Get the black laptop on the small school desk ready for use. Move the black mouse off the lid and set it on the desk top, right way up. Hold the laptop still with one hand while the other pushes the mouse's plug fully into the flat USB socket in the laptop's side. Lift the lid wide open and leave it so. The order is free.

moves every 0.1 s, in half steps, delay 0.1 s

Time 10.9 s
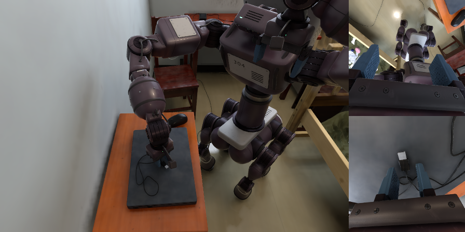C545 R482687371500600500423500436034e463604448 L565579372500600500431500572094e640556333

R499518502
hold
R500506500500500500490
R500506500500500500490
R500504500500500500490
hold
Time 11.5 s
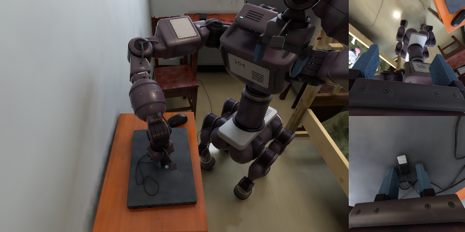C545 R482690371499600500423500437034e463606447 L566578373500600500431500572094e640555334

hold
R500504500500500497490
R500504500500500497476
hold
R502502501
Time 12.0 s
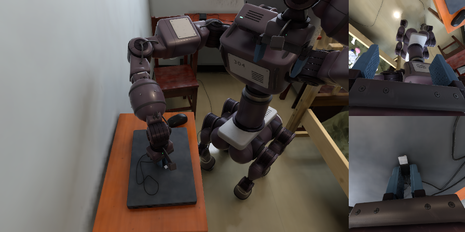C545 R482689371499600500423499436015e463606448 L566578373500600500431500572094e640555333

R502490501
R502474501
R500464500
R500466500
R500484503
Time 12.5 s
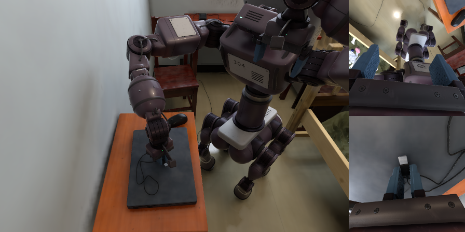C545 R482685371500600500423500436014e463604448 L566578373500600500431500572094e640556333

R500496500
hold
hold
R500498500
hold
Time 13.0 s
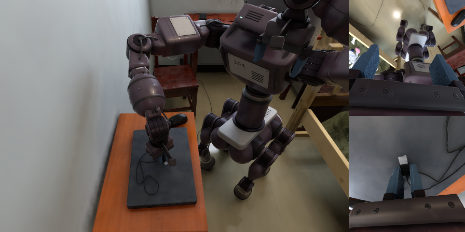C545 R482683371500600500423500437014e463603449 L566578373500600500431500572094e640555334

R498500503 L496504499
R488500526500506500500 L478522496500498500500
R476500552498512499500 L458542494500496500495
R464500580497520498500e465478574 L437564491500494500500
R458498594497524498500 L424574489500492500492
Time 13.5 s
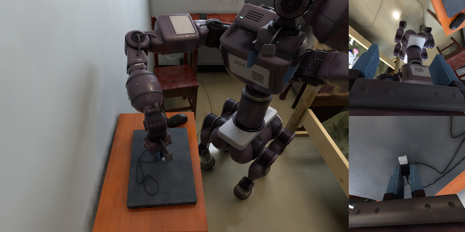C545 R479683378500600499419500441014e460602454 L560584372500600500430500571094e637556333

R455494601497526498500 L421580486500492500500e432508492
R454498603498526496500 L418580487500492500497e432510492
R454502603498528496500 L418582487500492500500e429514492
R455508601497528498500 L416582486500492500496e422524492
R456514600498526499500 L416582486499492502500e422526495
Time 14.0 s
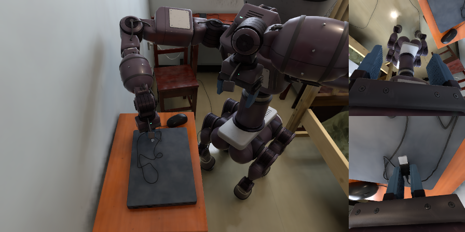C545 R468683404502600495408500461014e452596479 L540604369501600500425501566079e620559330

R458518594498522499500 L417582488500492503497e424526499
R467518575498518499500 L418582487500492503500
R475518554498514499500 L419582485500492500497
R487512528 L417584484500492500500
L416584486499492502497
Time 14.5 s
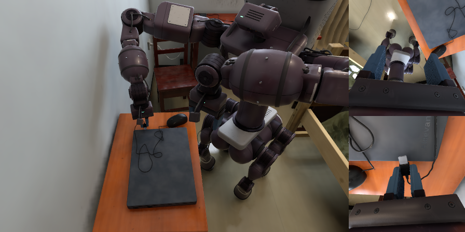C545 R460686422502600493403500476014e451595500 L522623366501600500421500561073e601566330

R500498500 L418582487499492502500e423540513
L418580487499492502497e425542517
L416582486502492501500e426548520
L416582486502492501497
L418582487500490500500
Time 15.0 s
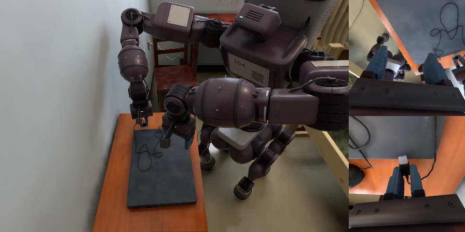C545 R460687424502600493403500477014e451596501 L501644362501600501417501556067e581578333

L418582487499490502496
L418584487499492502500
L422586485499492502500
L428586487500492500500
L436586490500492500500
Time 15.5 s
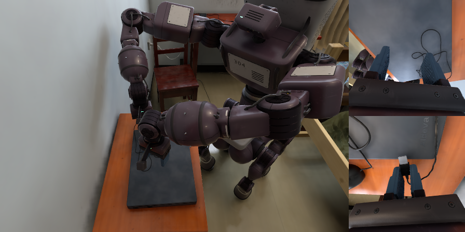C545 R460687424502600493403500477014e451596501 L479667359501600500413501549060e563594342

L449572492500494503500
L465554494499496502500
L482528494499496502500
hold
L498502499
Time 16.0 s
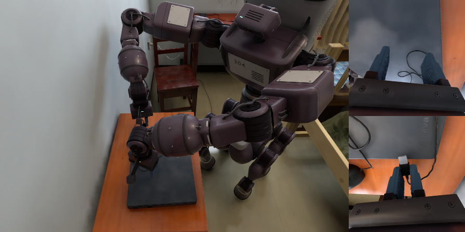C545 R460687424502600493403500477014e451596501 L470681358501600500411500545060e553608351

R500502500
hold
hold
R502508521503502502500 L517510500
R502518541508502503500 L536520502
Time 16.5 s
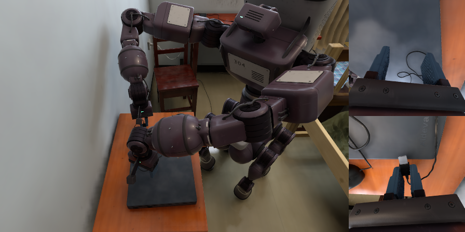C545 R460687424502600493403500477014e451596501 L470681357500600500411500545060e552609351

R503534540515502503500 L550532502e532492464
R500540517518500503500 L550532502
R501532496513500502500 L540534500
R499516487506500502500 L526530499
R501504488 L512526501
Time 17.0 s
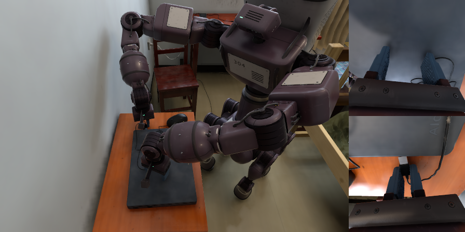C545 R460694429500600504402500478014e450599499 L480688358500600500411500545060e559608344

R502502491 L503526502
R502502491 L502524501
R499502492
R498498493
R498492493
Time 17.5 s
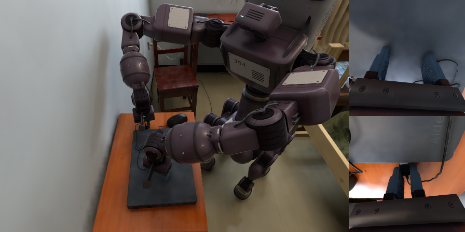C545 R461695428499600505402500478014e450599496 L482690358500600500411500545060e560609344

R498490493
R496488492
R494490491
R489492492
R486494489494500501500
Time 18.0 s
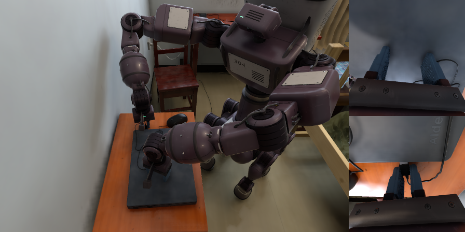C545 R460694427499600505403501478014e450599496 L482690358500600500411500545060e560609343

R484496491493502500500
R490498490490504500500
R492498491490510500500
R496500489488516499500
R498500489487520501500e501496508
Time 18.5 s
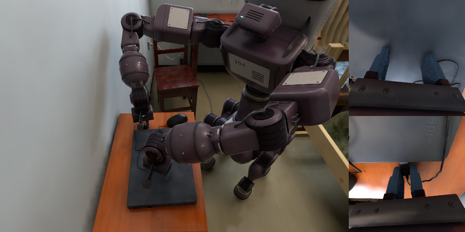C545 R460694427501600501402501480014e450600498 L482690358500600500411500545060e560609343

R502502487487522501500
R503502485488522499500
R501502488491516498500
R498500489
hold
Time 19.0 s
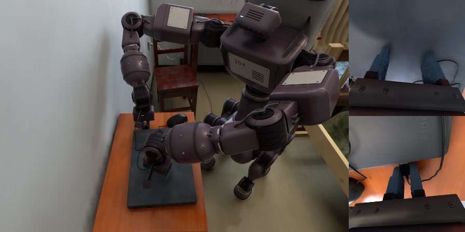C545 R461695427501600493400500494014e450600500 L482690358500600500411500545060e560609343

hold
R501500486 L502528501
R501502481497500500500 L502532501
R502502477 L500532503
R502502474496500499500 L501534506
R501502471494500498500
